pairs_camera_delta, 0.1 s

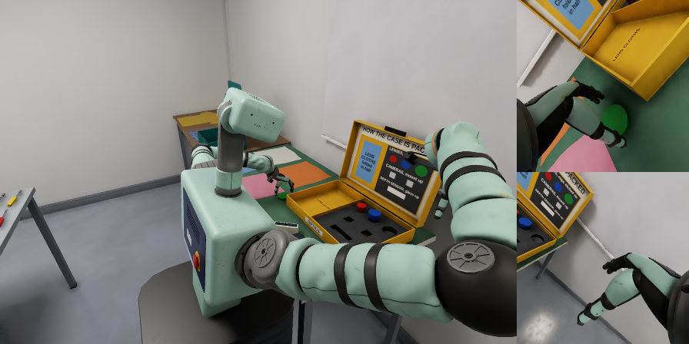R 440 83 612, 4 89 46, 90 -23 37, 81, tips 13 -10 103, 18 89 104, 3 90 105. L 129 101 1359, 4 88 47, -94 19 -27, 75, tips 13 5 104, 18 -83 106, 4 -83 105. Base. Camera 1556, -4 -89 -46

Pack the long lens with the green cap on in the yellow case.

R: position x=+0 y=+0 z=+0 rotation rx=+0.0 ry=+0.0 rz=+0.0 | L: position x=+0 y=+5 z=+3 grip=+1 thumb thumb_x=+0 thumb_y=+0 thumb_z=+0 middle middle_x=+0 middle_y=+0 middle_z=+0 | base forward=+0 left=+0 turn_left=+0.0
